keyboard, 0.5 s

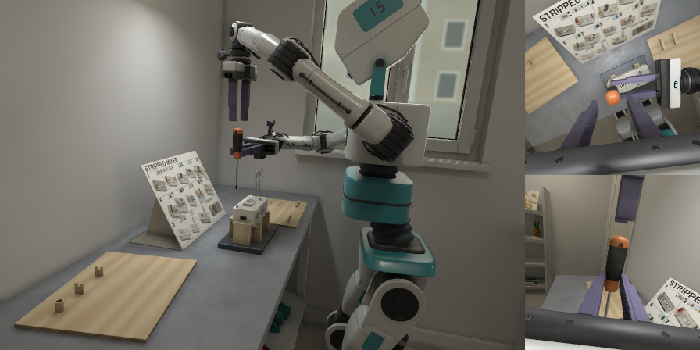R -69 168 1206, -50 7 -86, -86 0 50, 28. L -74 54 1200, 1 100 -1, 50 0 87, 55. Base. Camera 486, 1 20 98, 100 -6 0

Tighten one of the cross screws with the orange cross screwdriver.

R> s2 x28 L> a1 f3 w1
